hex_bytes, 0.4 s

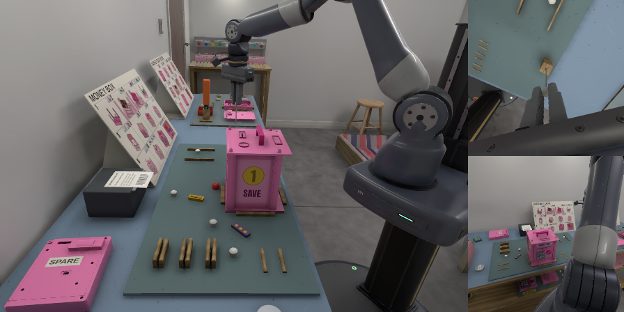R 18 255 971, 1 100 0, -72 0 70, 10. Base. Camera 443, 2 44 90, 100 -4 0

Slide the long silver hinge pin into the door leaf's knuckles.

7FC7FC765807800800F3E800800800
